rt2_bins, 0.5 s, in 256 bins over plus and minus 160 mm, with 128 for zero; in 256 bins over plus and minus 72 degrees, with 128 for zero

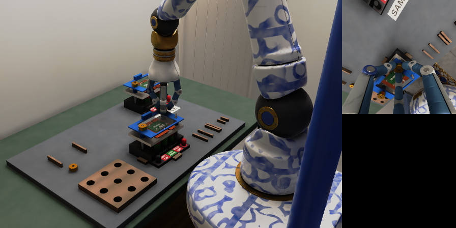R 436 -84 124, 0 0 -100, -99 -12 0, 17, tips 0 -16 147, 14 8 146, -15 8 146. Base. Camera -161 666 630, 53 -70 -48, -79 -61 2

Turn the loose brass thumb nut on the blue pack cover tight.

0 128 128 128 128 128 151 217 128 121 131 134 132 131 121 133 131 128 128 128
